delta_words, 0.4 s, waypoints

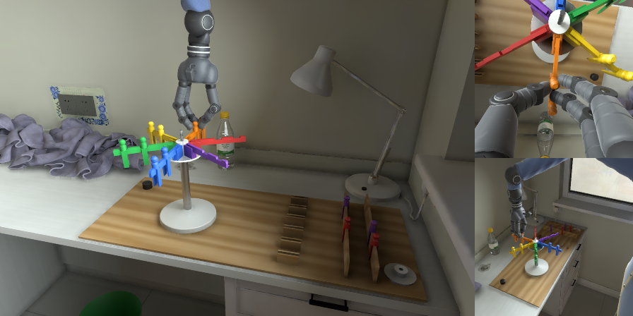R -118 297 906, -8 99 -7, -97 -6 24, 1, tips 0 -14 176, 15 16 178, -15 3 175. Base. Camera 558, -1 41 91, 100 1 0

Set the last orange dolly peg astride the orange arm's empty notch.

R right 0 open 14t500492500i500507500m500511501 B500500500
